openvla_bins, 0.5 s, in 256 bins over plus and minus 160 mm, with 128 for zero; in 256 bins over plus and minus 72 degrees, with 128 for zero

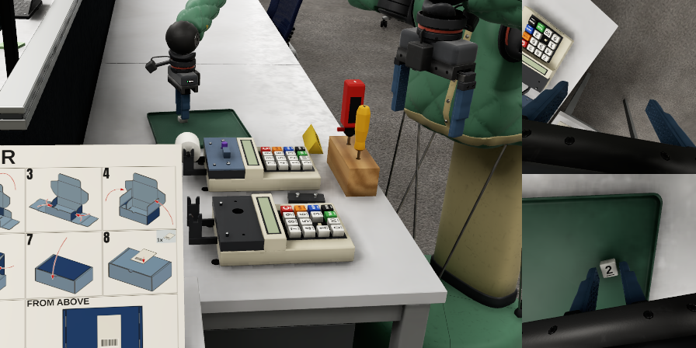R -215 -169 1919, -5 90 43, -44 -41 80, 30. L 248 -89 1050, -5 90 43, 55 38 -75, 110. Base. Camera 711, 5 -90 -43

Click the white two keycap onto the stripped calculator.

128 131 130 128 128 128 69 128 128 128 128 128 128 255 128 128 128
